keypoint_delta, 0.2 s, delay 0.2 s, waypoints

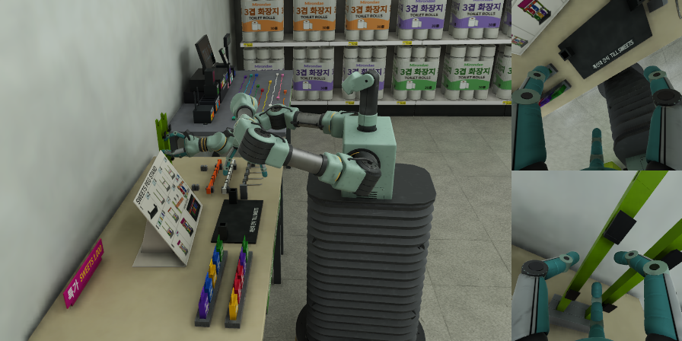R -412 835 1966, -99 10 10, 10 1 99, 60, tips 0 -38 147, 33 19 147, -33 19 147. L -59 783 1635, 0 100 0, 16 0 99, 142, tips 0 82 147, 71 -41 147, -71 -41 147. Base. Camera 1052, -1 44 90, 100 3 0

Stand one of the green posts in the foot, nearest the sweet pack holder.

R486500501501501505500499496t500500500i500501500m500501500 L501500500500499501500499501 B500500500
